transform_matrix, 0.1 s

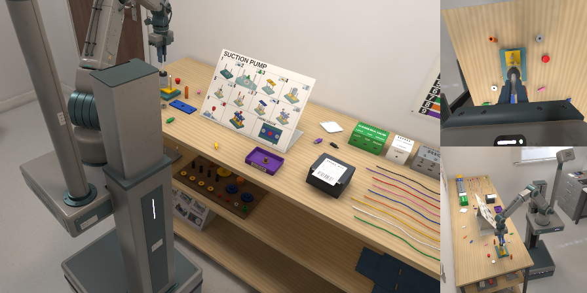R 329 -493 174, 0 1 -100, 10 -99 -1, 11. Base. Camera -739 370 751, 49 -62 -62, -75 -66 7
matrix: 0.995 0.104 -0.001 0.329 0.104 -0.995 0.014 -0.493 0.001 -0.014 -1.000 0.174; gripper: 0.011
base: 0.000 0.000 0.000

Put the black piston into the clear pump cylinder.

matrix: 0.995 0.104 0.000 0.328 0.104 -0.995 0.013 -0.493 0.001 -0.013 -1.000 0.169; gripper: 0.000
